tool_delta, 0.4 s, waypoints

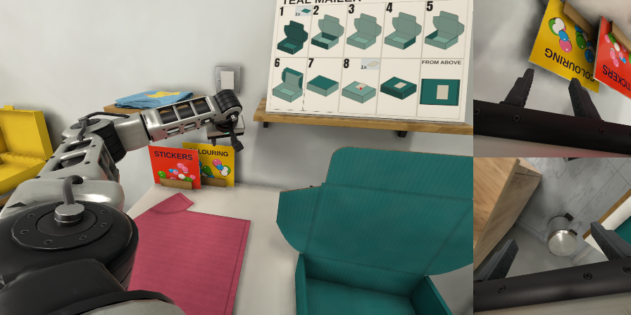R 371 353 -125, 0 100 0, -61 0 79, 110. L -46 275 640, -11 74 66, -98 5 -21, 54. Base. Head 52 28. Camera 1281, 0 47 88, 100 0 0

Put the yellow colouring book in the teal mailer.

L473523508474498453497 B500500500 E500500
